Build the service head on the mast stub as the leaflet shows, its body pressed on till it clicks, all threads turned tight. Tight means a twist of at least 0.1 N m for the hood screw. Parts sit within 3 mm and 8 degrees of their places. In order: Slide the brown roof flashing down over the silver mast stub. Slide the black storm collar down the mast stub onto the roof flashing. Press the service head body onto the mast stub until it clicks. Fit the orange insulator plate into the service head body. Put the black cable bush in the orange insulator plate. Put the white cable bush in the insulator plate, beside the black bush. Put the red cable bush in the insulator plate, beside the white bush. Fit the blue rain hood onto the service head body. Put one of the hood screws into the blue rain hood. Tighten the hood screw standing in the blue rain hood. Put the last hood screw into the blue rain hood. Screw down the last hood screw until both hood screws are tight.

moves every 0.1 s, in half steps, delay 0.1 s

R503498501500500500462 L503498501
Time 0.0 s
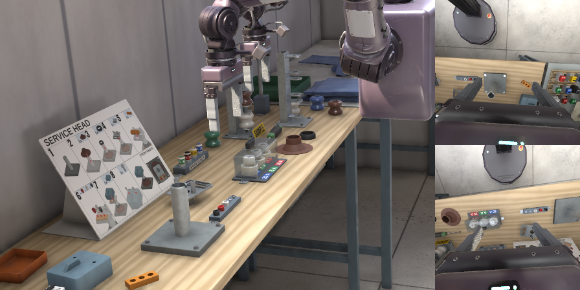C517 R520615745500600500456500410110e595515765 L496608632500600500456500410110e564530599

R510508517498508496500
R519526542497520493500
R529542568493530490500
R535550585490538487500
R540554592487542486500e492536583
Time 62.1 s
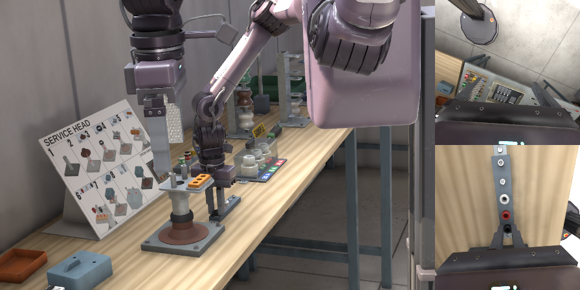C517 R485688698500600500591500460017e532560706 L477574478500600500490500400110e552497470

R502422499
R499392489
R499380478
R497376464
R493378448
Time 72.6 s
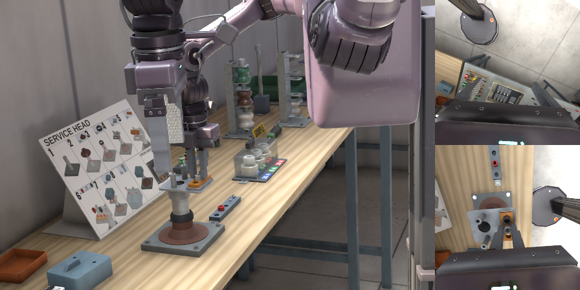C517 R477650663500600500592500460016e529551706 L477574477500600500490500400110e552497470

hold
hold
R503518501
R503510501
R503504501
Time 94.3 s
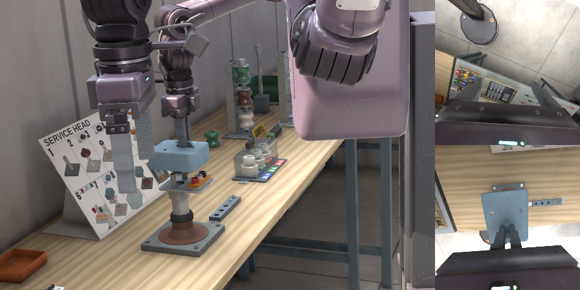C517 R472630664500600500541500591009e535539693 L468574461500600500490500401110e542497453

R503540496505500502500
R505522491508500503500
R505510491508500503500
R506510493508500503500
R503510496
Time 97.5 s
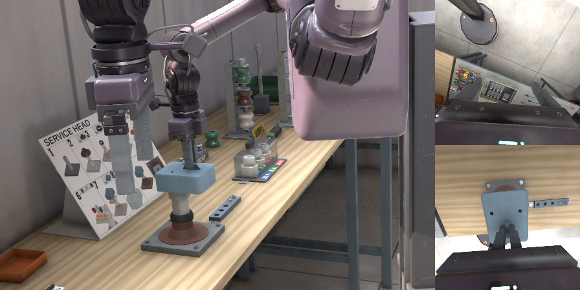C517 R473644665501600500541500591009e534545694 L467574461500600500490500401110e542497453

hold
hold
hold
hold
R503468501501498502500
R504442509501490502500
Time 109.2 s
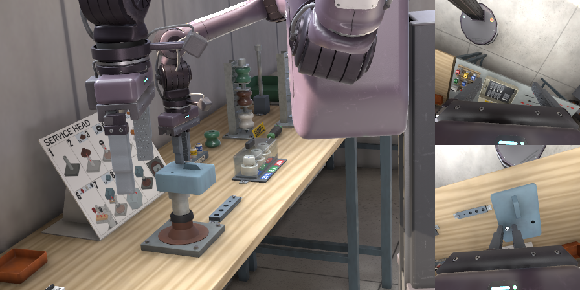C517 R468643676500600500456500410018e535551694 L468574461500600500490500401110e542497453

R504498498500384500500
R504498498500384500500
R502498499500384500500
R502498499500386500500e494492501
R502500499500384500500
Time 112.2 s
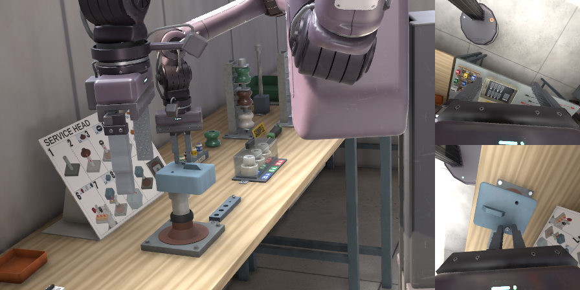C517 R468643676500600500400500502014e534547694 L467574461500600500490500401110e542497453

hold
R502498499500508500500
R502500499500548500500
R502500499500592500500
R502500499500612500500
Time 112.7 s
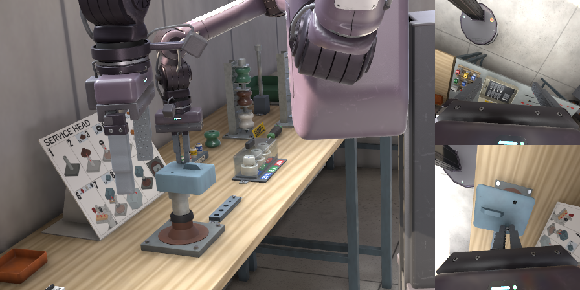C517 R468643676500600500404500527009e534548694 L468574461500600500490500401110e542497453

R502500499500614500500e496498500
R502500499500614500500
R502500499500616500500
R502500499500616500500
R502500499500616500500
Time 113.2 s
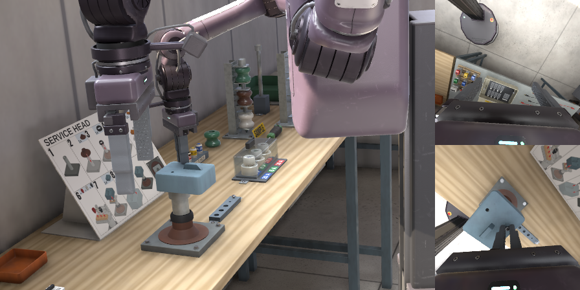C517 R468643676500600500469500595009e534548694 L468574461500600500490500401110e542496452

R502500499501616502500
R502500499501616502500
R502500499500616500500e494498501
R502500499500616500500
R502500499500616500500
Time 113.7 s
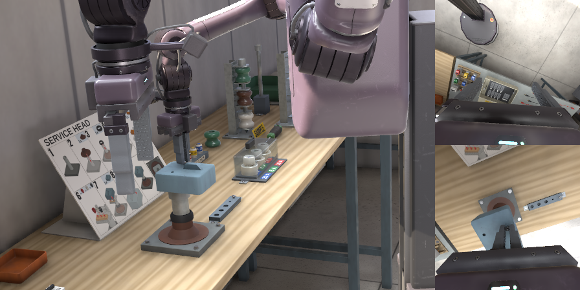C517 R468643676500600500579500562009e535549694 L468574461500600500490500401110e542496452

R502500499500616500500
R502500499500616500500
R502500499500616500500
R502500499500616500500e494500501
R502500499500616500500
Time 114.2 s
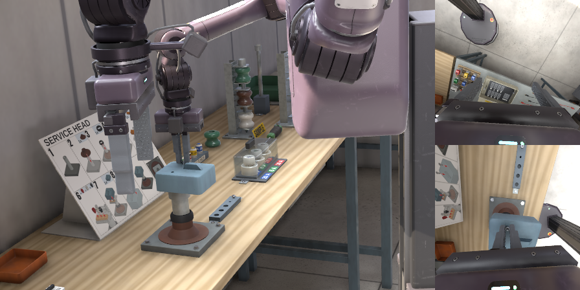C517 R468643676500600500595500468009e535550694 L468574461500600500490500401110e542496452

R502500499500616500500
R502500499500616500500
R502500499500616500500
R502500499500614500500e496500500
R502500499500616500500
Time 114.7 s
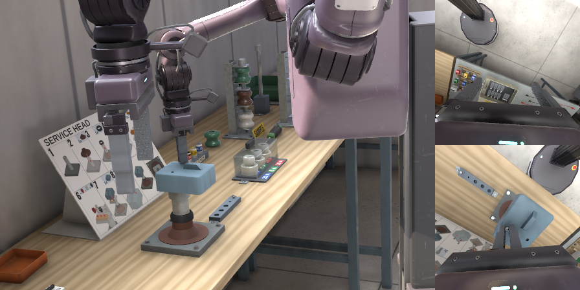C517 R468643676500600500503500400009e535551694 L468574461500600500490500401110e542497453

R502500499500616500500
R502500499500616500500
R502500499500608500500
R502500499500566500500
R502500499500524500500
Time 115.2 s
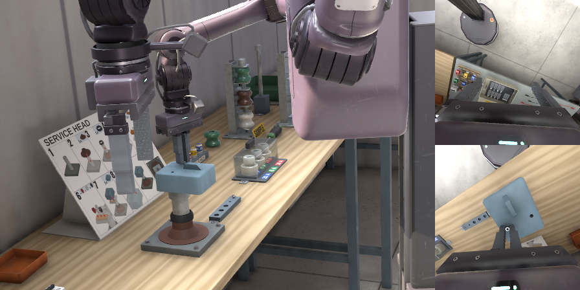C517 R468643676500600500416500446009e535552694 L468574461500600500490500401110e542497453

hold
hold
R502498499500498500510
R502498499500498500509
hold
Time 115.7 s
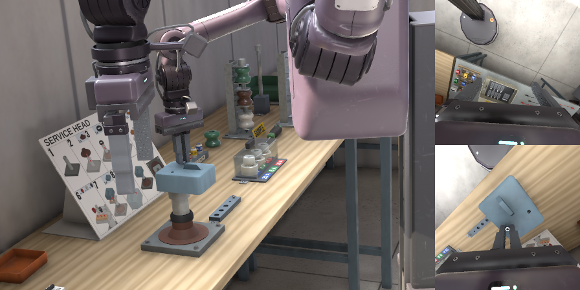C517 R468643676500600500414500449009e535552694 L467574461500600500490500401110e542497453

hold
R502500499500492500500
R502500499500452500500e491492500
R502498499500408500500
R502498499501388502500
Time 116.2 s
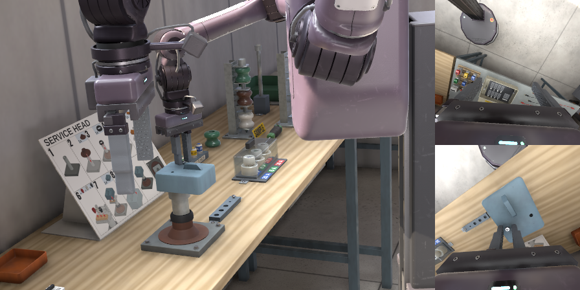C517 R467643676500600500437500422018e534550694 L467574461500600500490500401110e542497453

R504500498500384500500
R502498499500384500500
R502498499500384500500
R503500501500384500500
R503498501500384500500e494492501
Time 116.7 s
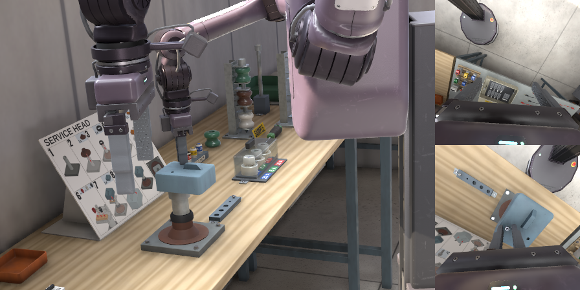C517 R468643676500600500542500409018e535551694 L467574461500600500490500401110e542497453

R502498499500384500500
R502498499500384500500
R504500498500384500500
R502498499500384500500
R502498499500384500500
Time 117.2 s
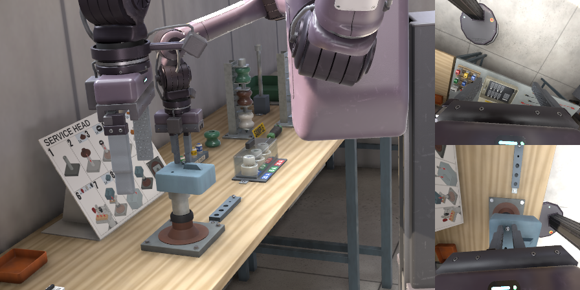C517 R468643676500600500600500496018e534550694 L467574461500600500490500401110e542497453

R502498499500384500500
R502498499498384501500e496490502
R502498499498386501500
R502498499501386502500
R504500500501384502500
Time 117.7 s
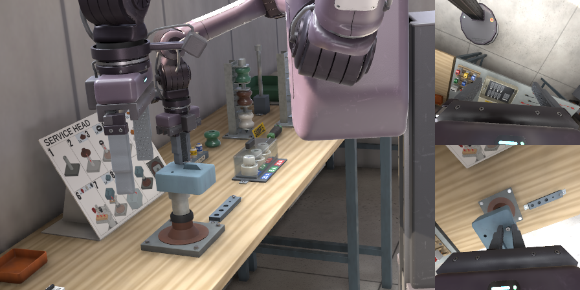C517 R467643675500600500549500587018e534548694 L467574461500600500490500401110e542497453

R503500501500384500500
R502500499500384500500
R502498499500384500500
R502498499500384500500e496494500
R502498499500384500500
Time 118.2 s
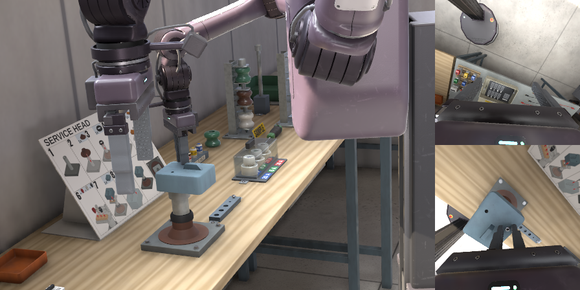C517 R468643676500600500444500583018e534548694 L467574461500600500490500401110e542497453

R502498499500384500500
R504498500500384500500
R503498501500392500500e496494500
R502500499500432500500
R502500499500476500500
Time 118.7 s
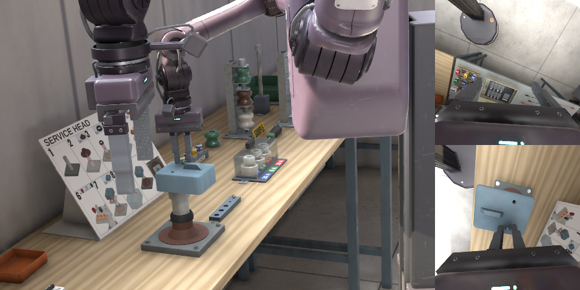C517 R467643676500600500400500502018e534547694 L468574461500600500490500401110e542496452

hold
R502498499
R502498499500500500482
hold
hold
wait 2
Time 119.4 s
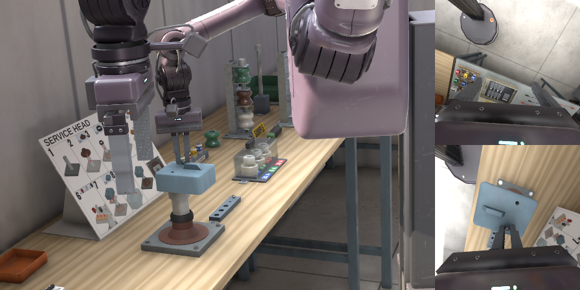C517 R468643676500600500400500500009e534547694 L468574461500600500490500401110e542496452

hold
R502498499500508500500
R502498499500550500500
R502498499500594500500
R502498499501612502500
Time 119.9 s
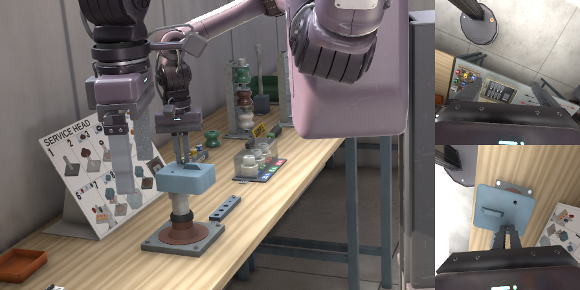C517 R468643676501600500404501527009e534548694 L467574461500600500490500401110e542496452

R502498499501614502500
R502498499500616500500e496498500 Le496500502
R502498499500616500500
R502498499500616500500
R502498499500616500500
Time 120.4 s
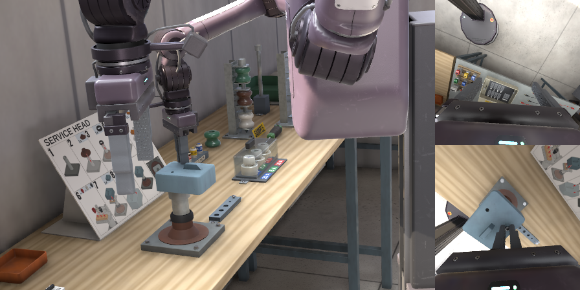C517 R468643676500600500480500598009e534548694 L467574461500600500490500401110e542497453

R502498499500616500500
R502498499501616502500
R502498499502616499500e494498501
R502498499500616500500
R502498499500616500500
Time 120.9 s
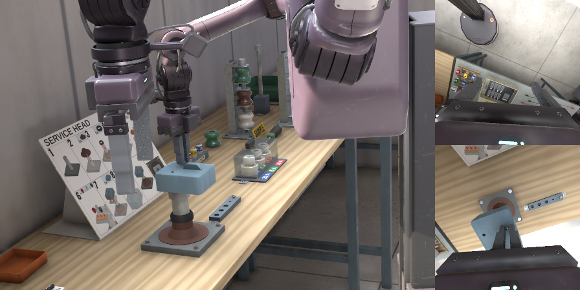C517 R468643676500600500571500570009e534549694 L468574461500600500490500401110e542497453

R502498499500616500500
R502500499500616500500
R502500499500616500500
R502498499500616500500e494498501
R502498499500616500500
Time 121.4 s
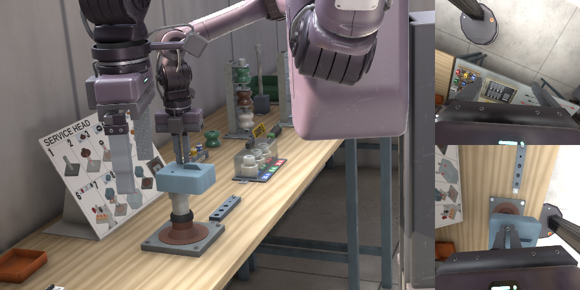C517 R468643676500600500591500458009e535550694 L468574461500600500490500401110e542497453

R502498499500616500500
R502498499500616500500
R502500499500616500500
R502500499500616500500
R502498499500616500500e491498500
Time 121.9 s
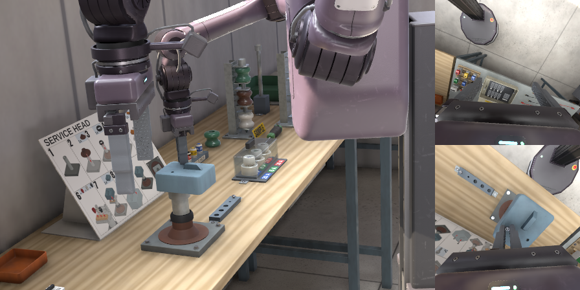C517 R468643676500600500514500401009e535551694 L468574461500600500490500401110e542497453

R502498499500616500500
R502498499500616500500
R502498499500608500500
R502498499500566500500
R502498499500522500500
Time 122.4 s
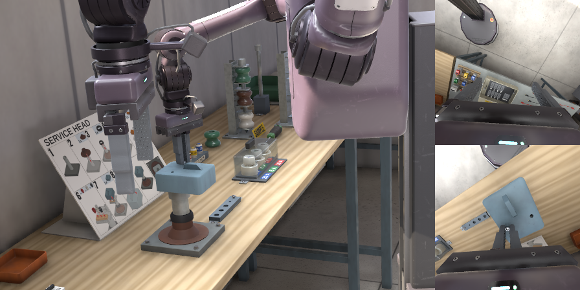C517 R468643676500600500416500446009e535551694 L467574461500600500490500401110e542497453

hold
hold
R502498499500500500510
R502498499500500500509
hold
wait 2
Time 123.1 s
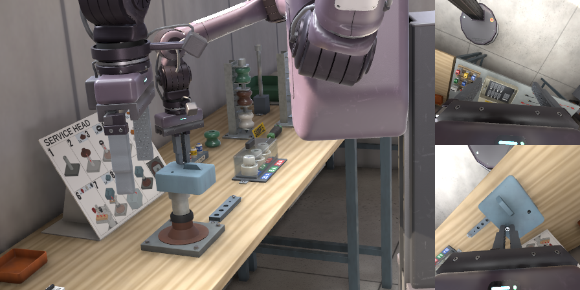C517 R468643676500600500414500450016e535551694 L468574461500600500490500401110e542497453

R502500499
R502500499500474500500
R502500499500428500500
R502498499500396500500
R503498501500386500500e494490501
